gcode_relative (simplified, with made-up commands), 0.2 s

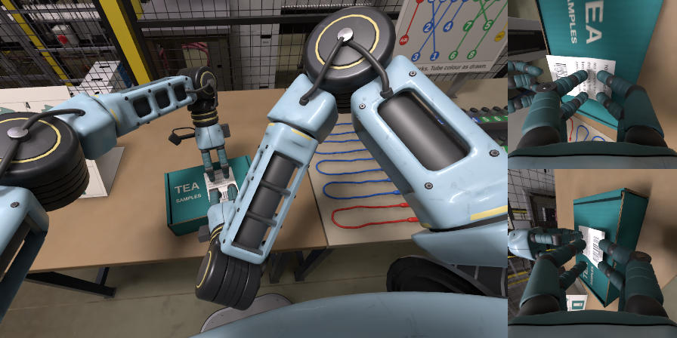R 357 -28 123, 80 -12 -58, -59 -6 -80, 16, tips 19 -16 131, 19 16 131, -19 16 131, -19 -16 131. L 457 -21 97, -45 0 -89, 89 0 -45, 11, tips 18 13 131, 19 -14 131, -19 -14 131, -19 14 131. Base. Camera 119 -19 564, 56 -16 -81, -28 -96 0

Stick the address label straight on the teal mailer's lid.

T1 G91 G1 X-5.4 Y-17.4 Z4.1 A1.3 B4.4 C-0.9 S15.6
T2 G91 G1 X-8.5 Y2.5 Z1.0 A0.1 B-7.8 C0.0 S31.5
T2 M100 (thumb) 0.0 1.0 0.0
